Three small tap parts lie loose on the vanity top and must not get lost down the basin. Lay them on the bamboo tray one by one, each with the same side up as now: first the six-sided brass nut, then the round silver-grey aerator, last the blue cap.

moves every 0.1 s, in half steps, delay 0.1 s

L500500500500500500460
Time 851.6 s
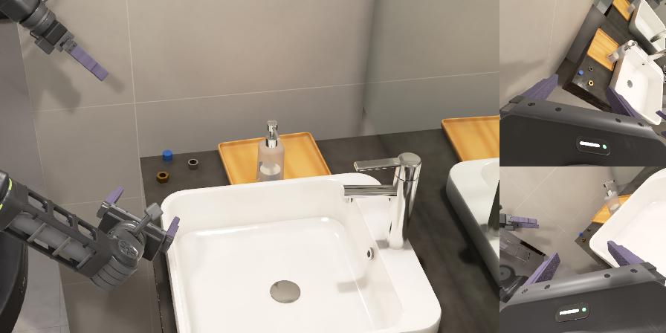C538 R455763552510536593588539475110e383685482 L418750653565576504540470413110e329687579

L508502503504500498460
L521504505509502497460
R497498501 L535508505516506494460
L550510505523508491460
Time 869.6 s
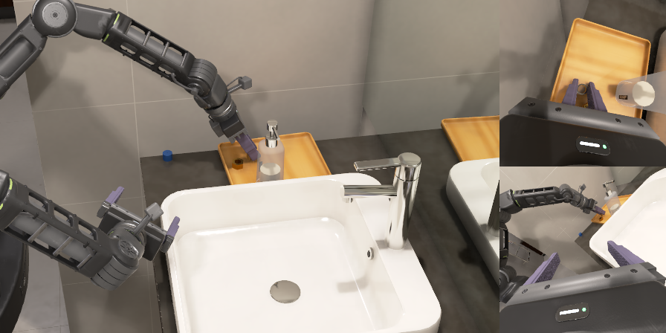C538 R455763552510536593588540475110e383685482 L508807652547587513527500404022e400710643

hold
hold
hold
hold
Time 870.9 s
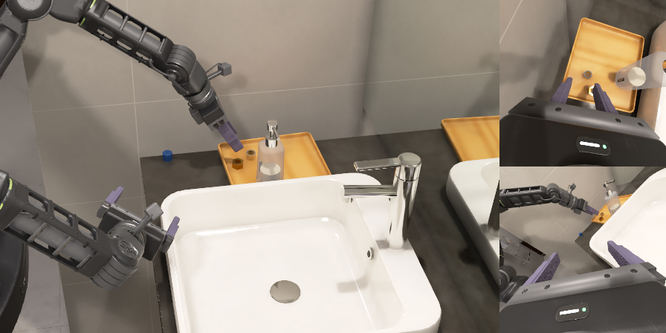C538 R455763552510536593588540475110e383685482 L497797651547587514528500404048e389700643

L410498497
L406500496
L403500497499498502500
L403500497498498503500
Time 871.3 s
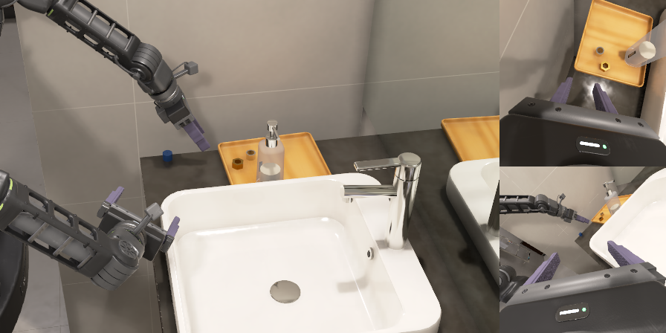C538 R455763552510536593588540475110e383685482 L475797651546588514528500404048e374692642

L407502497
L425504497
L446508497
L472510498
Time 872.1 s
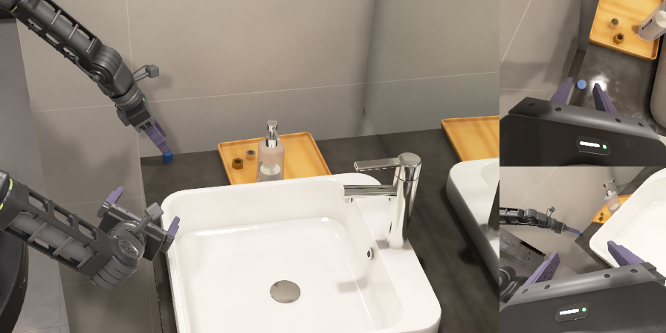C538 R455764552510536593588540475110e383685482 L454799650545588513529500404048e358686638

L506510502
L512522503
L512530503
L509528501
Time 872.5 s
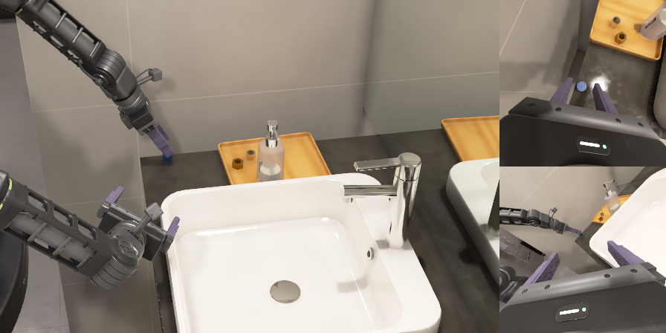C538 R455763552510536593588540475110e383685482 L456803651545589513529500404048e361687639

L504520501
L502512501500500500460
L499508502500500500460
L499508502500500500460
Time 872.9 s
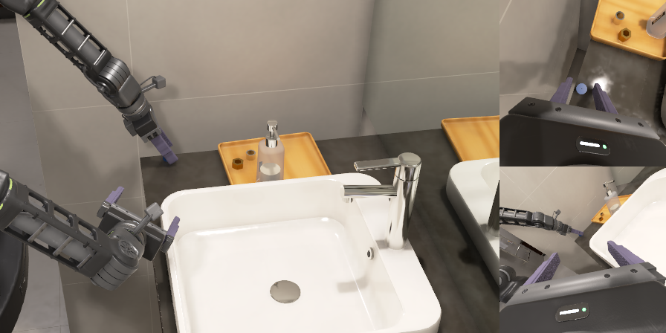C538 R455763552510536593588540475110e383685482 L458807651544589513529500404048e366689641

L498504499
hold
L498498499501500498460
hold
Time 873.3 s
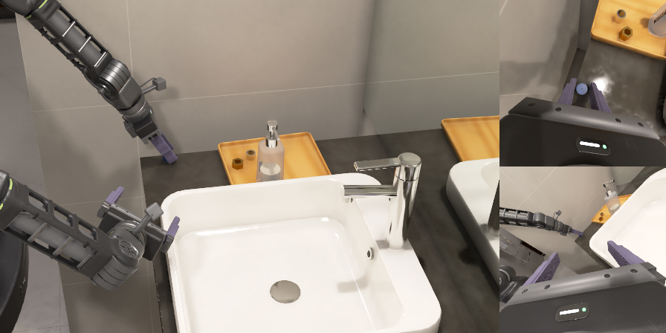C538 R455763552510536593588540475110e383685482 L458808651544589513529500404027e367689641

L497498501500500500500
hold
hold
L498498499
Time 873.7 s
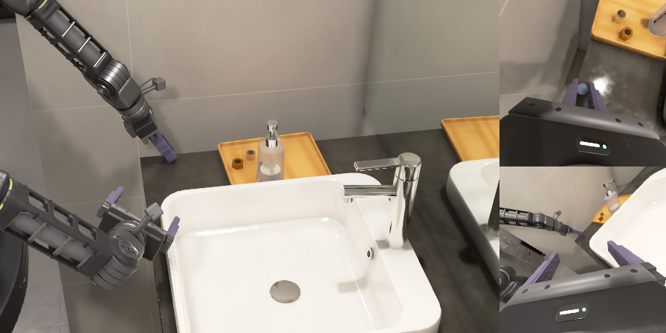C538 R455764552510536593588540475110e383685482 L458808651545589513529500404022e367689641

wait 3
L500488500
L502478501
L514468500500502500500
L533464501500504500500
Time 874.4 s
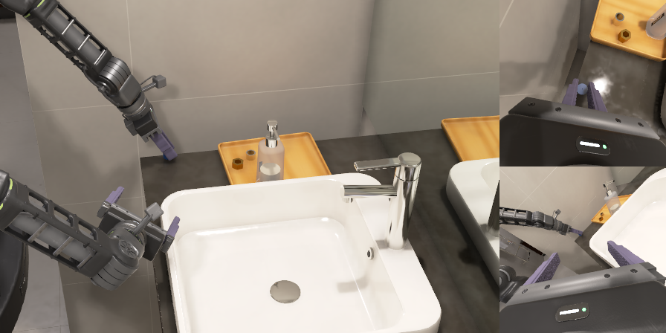C538 R455763552510536593588540475110e383685482 L458806651545589514529500404022e365688641

L559472502500508500500
L580480504500512500500
L589488505500516500500
L586494505501518498500
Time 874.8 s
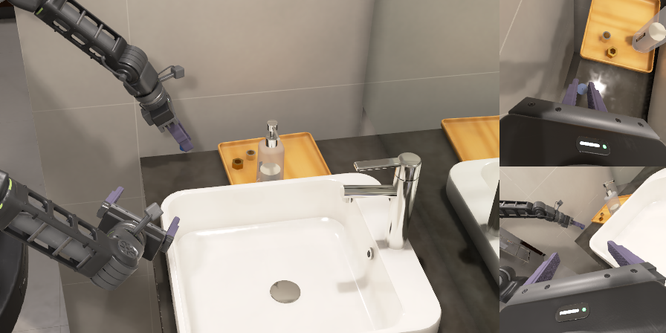C538 R455763552510536593588540475110e383685482 L471800652545589511523500403022e371691643

L581498505501518498500
L580498504499516497500e556540517
L578498502499516497500
L573498504501514498500
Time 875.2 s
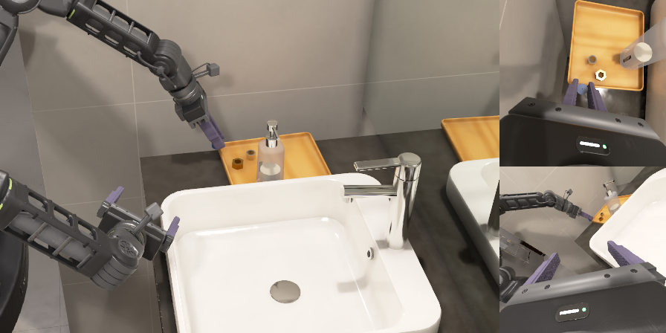C538 R455763552510536593588540475110e383685482 L490799653546589504509500400022e384700648

L567498505501512498500
L565498503501512498500
L561498503501512498500
L558500503501510498500
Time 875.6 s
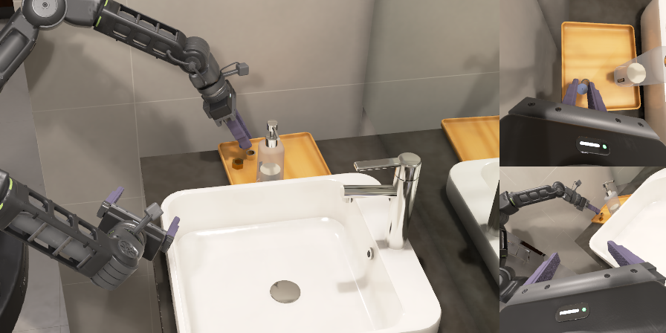C538 R455763552510536593588540475110e383685482 L506799653546589500499500400022e395711650

L555502501499506497500
L549506502499504497500
L535510502
L522514500
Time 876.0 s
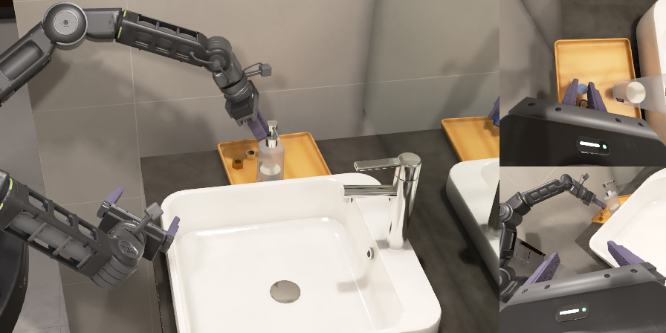C538 R455764552510536593588540475110e383685482 L517800654546589497493500400022e404722650

L509508501
L502502501
hold
hold
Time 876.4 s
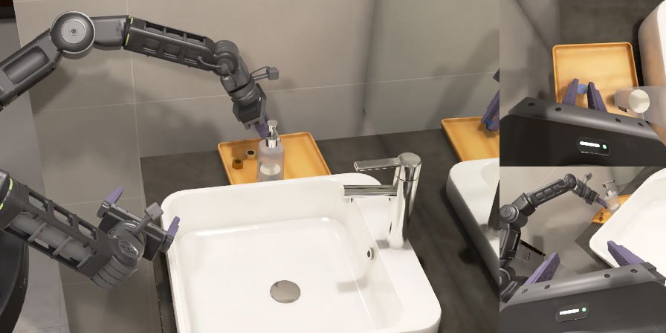C538 R455763552510536593588540475110e383685482 L522803654547588497493500400022e407725649

L497508501
L497518501
L497518501
L498510499500500500516
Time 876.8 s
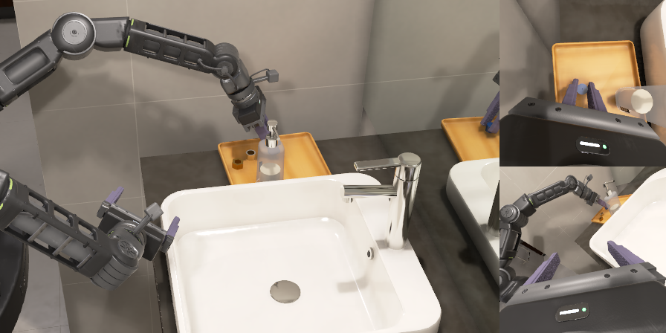C538 R455763552510536593588540475110e383685482 L522805654547588497493500400022e407726649

L497504498
hold
L497500501
hold
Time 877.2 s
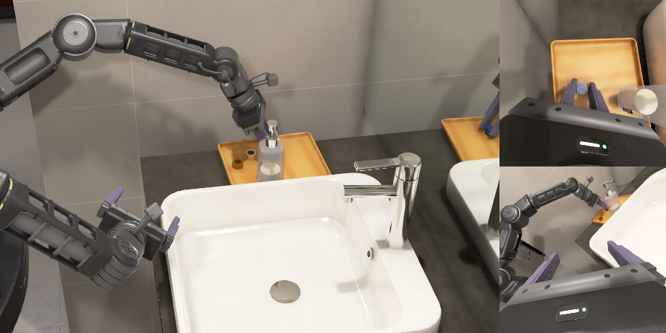C538 R455763552510536593588540475110e383685482 L521807654547588497493500400032e407727649

hold
hold
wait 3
L494476498500500500540
L486450500500500500540
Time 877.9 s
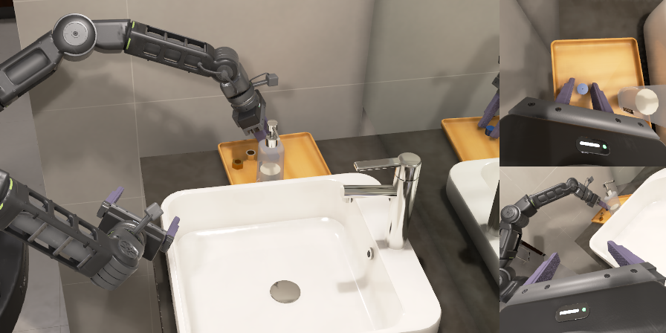C538 R455764552510536593588540475110e383685482 L521807654546588497493500400038e408727649

L467428502500500500540
L447418503500500500540
L432422504500500500535
L423434506e433434503
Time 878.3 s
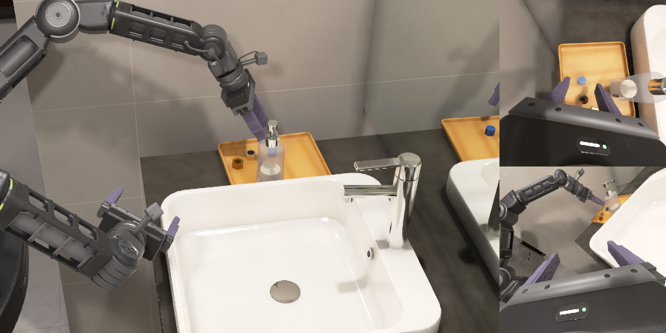C538 R455763552510536593588540475110e383685482 L515793655547588497493501400057e400716651

L435450504
L453464502
L474480502
hold
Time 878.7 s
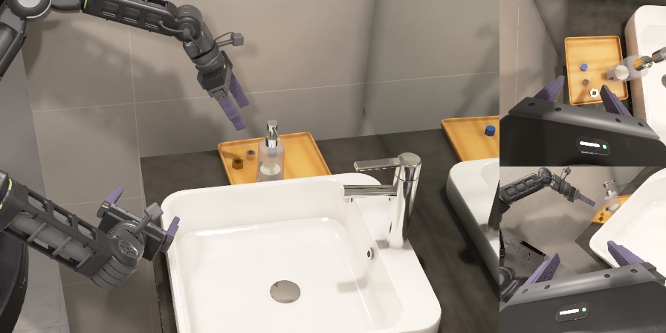C538 R455763552510536593588540475110e383685482 L501782656547588497493501400083e386704651

hold
hold
L497498498
hold
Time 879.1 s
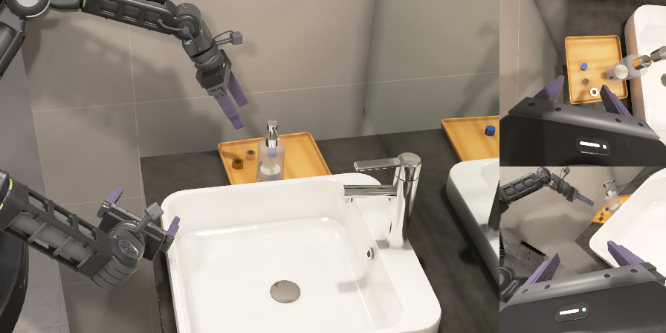C538 R455763552510536593588540475110e383685482 L500781656547588497493500400083e386704651

hold
hold
hold
hold
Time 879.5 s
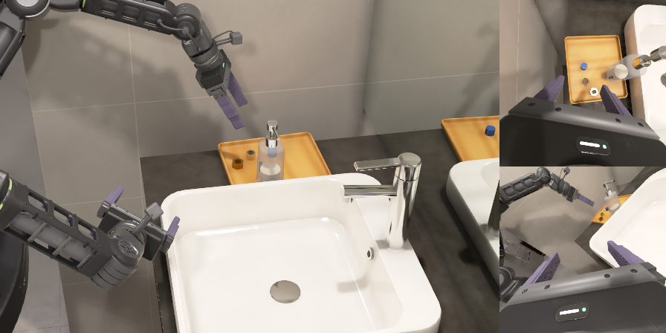C538 R455763552510536593588540475110e383685482 L500781656547588497493500400083e386704651

hold
hold
hold
hold
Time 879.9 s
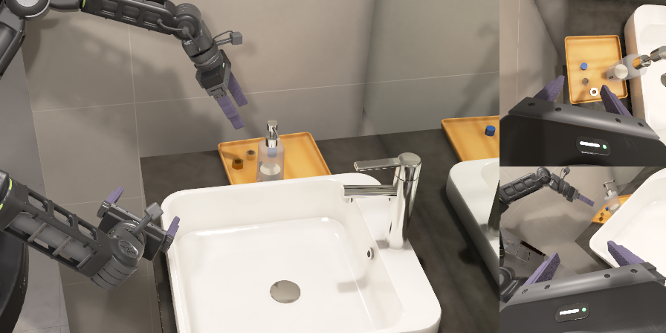C538 R455763552510536593588540475110e383685482 L500781656547588497493500400083e386704651

done
